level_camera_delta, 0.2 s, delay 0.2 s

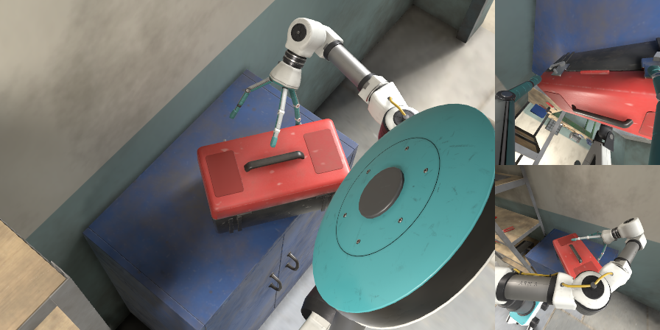R 36 1562 920, -40 70 -59, 86 6 -51, 175, tips 0 -89 200, 117 74 176, -119 69 177. Base. Camera 2670, 0 89 46, 100 0 0

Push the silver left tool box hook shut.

R494476518500500498500t500500500i511488497m500500500
